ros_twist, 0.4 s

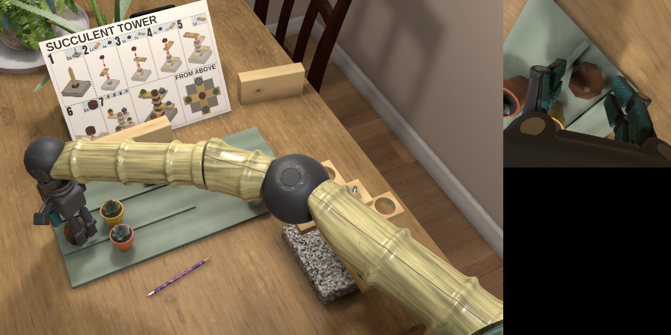R 879 306 54, 2 1 -100, 89 46 2, 67. Camera 94 272 1123, 56 -29 -78, -43 -90 2

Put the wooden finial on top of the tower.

twist: {linear: {x: 0.002, y: 0.000, z: -0.030}, angular: {x: 0.00, y: 0.00, z: 0.00}}
gripper: {position: 0.067}
